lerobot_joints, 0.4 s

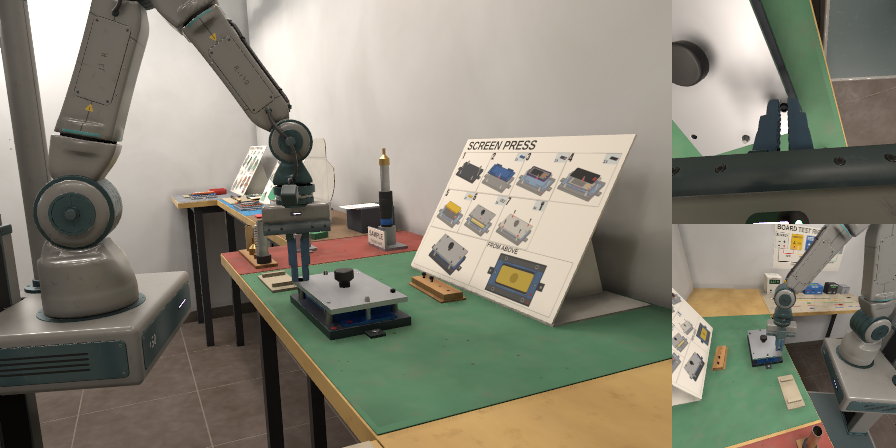R joints -11 13 -7 134 2 33 -90, 404 22 58, 0 -1 -100, -100 -3 0, 7. Torso joints 445. Base. Camera 430 -882 283, 4 99 -16, 100 -5 -6
{"j1.pos": -10.7, "j2.pos": 13.0, "j3.pos": -7.5, "j4.pos": 134.2, "j5.pos": 2.4, "j6.pos": 32.7, "j7.pos": -90.3, "grip.pos": 6, "t1.pos": 445.0, "forward.pos": 0.0, "left.pos": 0.0, "turn_left.pos": 0.0}

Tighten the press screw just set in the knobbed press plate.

{"j1.pos": -21.4, "j2.pos": 13.4, "j3.pos": -19.3, "j4.pos": 134.4, "j5.pos": 7.7, "j6.pos": 32.9, "j7.pos": -43.6, "grip.pos": 0, "t1.pos": 444.6, "forward.pos": 0.0, "left.pos": 0.0, "turn_left.pos": 0.0}
